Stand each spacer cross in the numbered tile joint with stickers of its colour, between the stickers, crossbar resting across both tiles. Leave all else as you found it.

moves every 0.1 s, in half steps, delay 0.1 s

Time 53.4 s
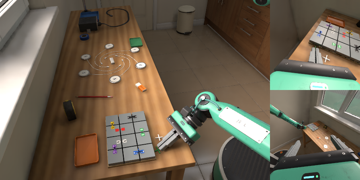C541 R579538490445542428416470546110e669585532 L514652347426557465458500591002e603603289

hold
hold
L507488503501500502500
L509476506506496506500
L511462512525484519500e528524513
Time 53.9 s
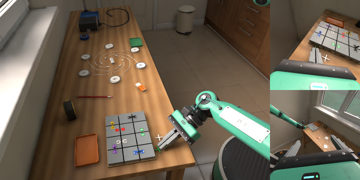C541 R579538490445542428416470546110e669585532 L515650347425556465457498590002e604603288

L508454519545470535500
L502456521566460545500
L494462521581454549500
L489472519589454546500
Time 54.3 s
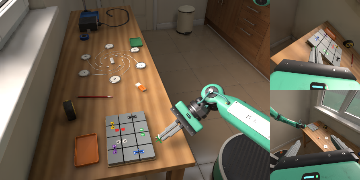C541 R579538490445542428416470546110e669585532 L515641352419549468443446562002e617614296

L486478519592456540500
L483482518593456531500
L482486517594456526500
L481490515596454518500
